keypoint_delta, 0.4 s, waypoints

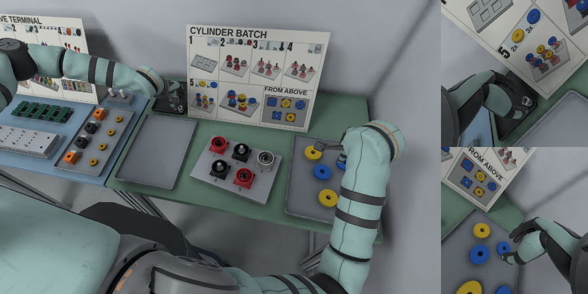R 270 540 321, 0 100 0, 47 0 88, 32, tips 13 17 105, 20 62 106, 6 62 105. L -200 610 599, 0 100 0, -29 0 -96, 37, tips 12 -15 104, 20 -64 105, 6 -64 105. Base. Camera 661, -7 83 55, 100 8 0

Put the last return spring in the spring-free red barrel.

R500500500497500496502500504t500500500i500500500m500500500 L500517503507501522494501479t501490500i500509500m500509500 B500500500
